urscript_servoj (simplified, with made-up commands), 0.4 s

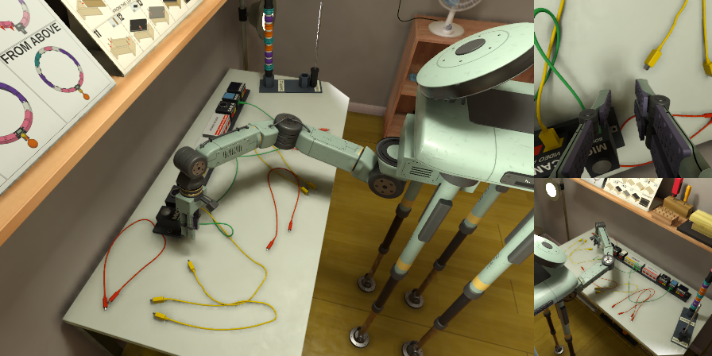R joints 11 100 -79 73 99 -90 73, 775 323 103, 5 22 -97, 13 97 22, 28. Torso joints 582. Base. Camera 363 824 984, 21 -64 -73, -95 -31 -1
servoj([0.1852, 1.7403, -1.3843, 1.2808, 1.7302, -1.5732, 1.2713])
rq_move(195)
set_torso([0.582])
set_base([0.000, 0.000, 0.0000])

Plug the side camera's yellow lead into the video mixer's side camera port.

servoj([0.3020, 1.6198, -1.3941, 1.6506, 1.5213, -1.2393, 1.7837])
rq_move(178)
